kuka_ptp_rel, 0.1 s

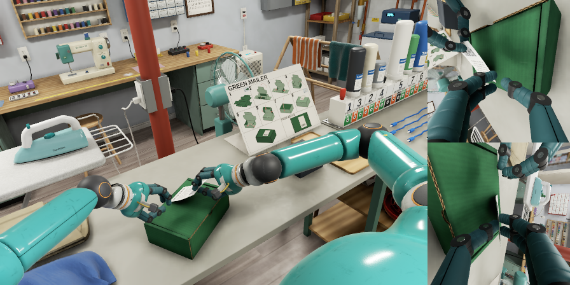R joints 90 61 -63 124 30 -59 67, 585 -39 137, 75 42 -51, 45 25 86, 0, tips 0 -6 145, 12 7 147, -12 7 146. L joints 104 69 -78 97 113 -40 -26, 599 74 123, 27 -66 -70, -26 65 -71, 5, tips 0 12 145, 12 -11 147, -12 -11 147. Torso joints 397. Base. Camera -50 245 674, 76 -41 -49, -52 -85 -9

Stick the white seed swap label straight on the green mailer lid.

R: PTP_REL {A1 -0.50, A2 0.12, A3 -0.24, A4 0.34, A5 -0.80, A6 0.11, A7 0.39}
L: PTP_REL {A1 0.09, A2 0.05, A3 0.01, A4 0.06, A5 -0.02, A6 -0.03, A7 0.07}
